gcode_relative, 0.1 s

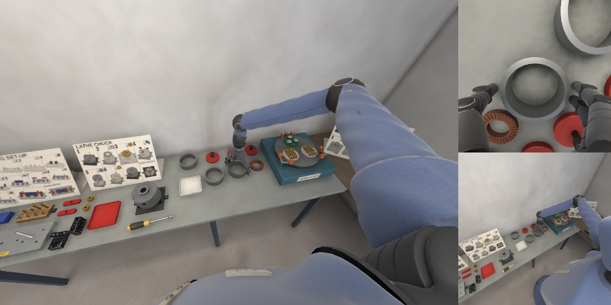R 755 -211 38, 1 1 -100, 75 67 1, 140, tips 0 -82 177, 15 80 178, -15 81 178. Base. Head -12 46. Camera 137 -23 858, 68 -14 -72, -21 -98 0

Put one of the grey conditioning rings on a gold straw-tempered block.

G91 G1 X0.0 Y0.0 Z0.0 A0.0 B0.0 C0.0 S140.6
